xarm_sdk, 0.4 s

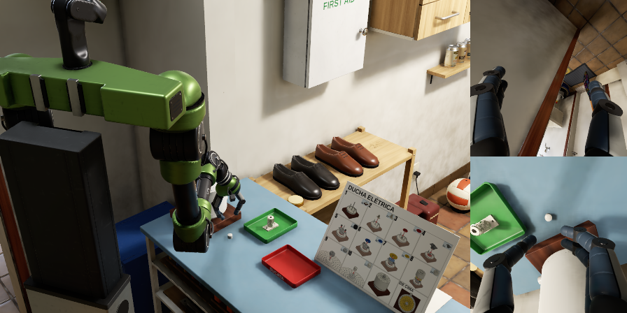R 542 -170 966, 1 0 -100, -62 79 0, 38, tips 0 -28 146, 12 27 147, -12 27 147. L 531 686 1112, 33 34 -88, -94 6 -33, 126, tips 0 75 145, 12 -74 147, -12 -74 147. Base. Camera -994 -765 2129, 82 30 -49, 34 -94 -2
right.set_servo_cartesian([542.2, -170.1, 965.7, -179.9, 0.4, -142.0])
right.set_gripper_position(255)
right.move_thumb(0.0, -28.1, 145.5)
right.move_index(11.5, 26.8, 146.6)
right.move_middle(-11.5, 26.9, 146.8)
left.set_servo_cartesian([531.4, 686.0, 1112.1, -159.2, 20.1, -86.4])
left.set_gripper_position(850)
left.move_thumb(0.0, 75.2, 145.4)
left.move_index(11.5, -74.1, 146.5)
left.move_middle(-11.5, -74.1, 146.5)
base.move(0.0, 0.0, 0.0)

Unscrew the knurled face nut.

right.set_servo_cartesian([565.1, -131.3, 1077.2, -180.2, 0.0, -143.5])
right.set_gripper_position(254)
right.move_thumb(0.0, -27.3, 146.0)
right.move_index(11.5, 26.6, 146.9)
right.move_middle(-11.5, 26.4, 146.9)
left.set_servo_cartesian([531.6, 685.9, 1112.1, -159.2, 20.2, -86.4])
